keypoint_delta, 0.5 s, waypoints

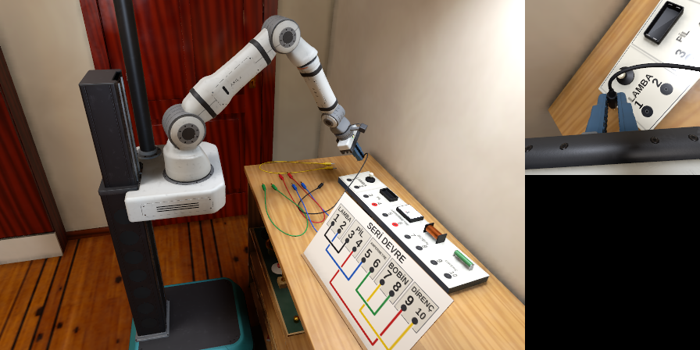R 399 678 1256, 59 80 10, -40 40 -82, 12. Base. Camera 817, 1 53 85, 100 -2 0

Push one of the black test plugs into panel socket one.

R448537501512493470536469483 B500500500
